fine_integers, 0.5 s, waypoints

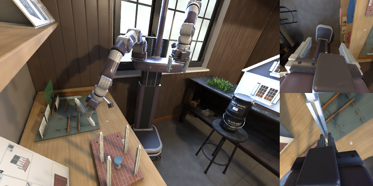R 511 -512 975, 0 -41 -91, -98 20 -8, 13. L 415 0 1243, 0 0 -100, 0 -100 0, 94. Base. Camera 1124 -351 1448, -87 17 -46, 14 98 11
51139,-51239,97453,17793,-22128,4644,1307,41486,43,124327,-31392,0,30,9400,0,0,0

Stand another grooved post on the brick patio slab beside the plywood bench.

59106,-44775,95953,19411,-15172,9454,7,41548,-3,124363,-31403,1,26,9400,-2,1,-1
